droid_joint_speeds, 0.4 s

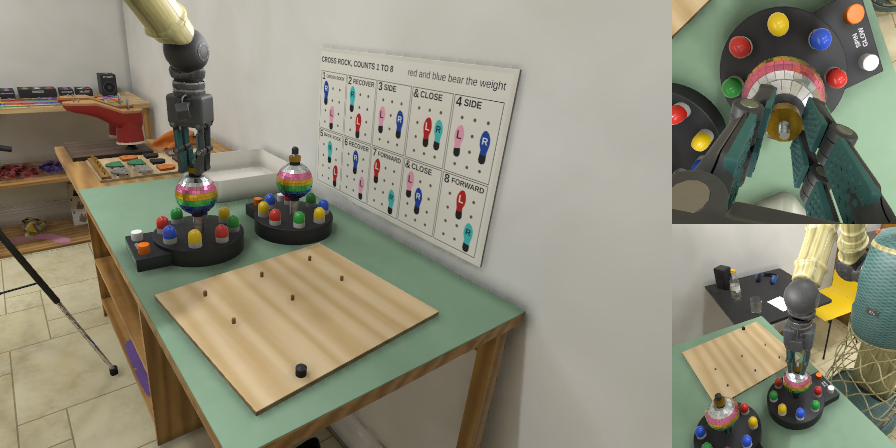R joints 153 -8 21 105 -3 -46 171, 676 20 1022, 0 1 -100, -55 83 0, 25. Torso joints 567. Camera 214 -872 1305, 66 64 -39, 71 -70 5

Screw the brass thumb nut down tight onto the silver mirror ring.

[0.01, -0.03, -0.04, -0.01, 0.08, -0.01, 0.05, 0.81, 0.000]
